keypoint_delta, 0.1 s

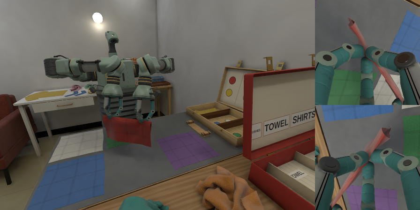R -229 273 622, -11 94 -32, 31 34 89, 6, tips 0 -7 146, 10 7 147, -11 8 147. L -77 273 568, -11 94 -32, -31 -34 -89, 5, tips 0 6 146, 10 -7 147, -10 -7 147. Base. Camera 484, -1 34 94, 100 3 0

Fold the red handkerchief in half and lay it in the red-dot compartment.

R498500499501502504498499496t500504498i500498500m501498500 L498500499502502504499499496t500497498i500501500m501502500 B499505500
